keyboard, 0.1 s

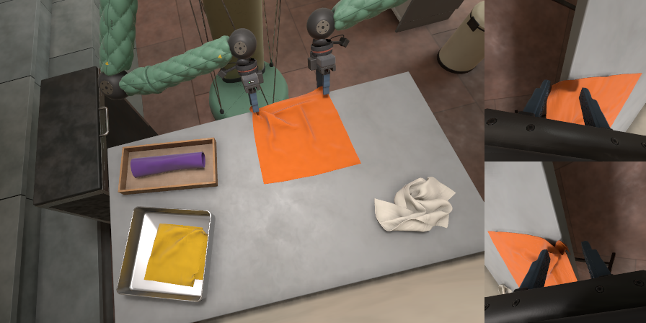R -40 813 518, 12 85 -51, -19 53 83, 52. L 205 815 574, 12 85 -52, 18 -53 -83, 48. Base. Camera 830, -9 93 35, 99 10 0

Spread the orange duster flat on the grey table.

R> d1 f1 s3 z23 L> a1 f2
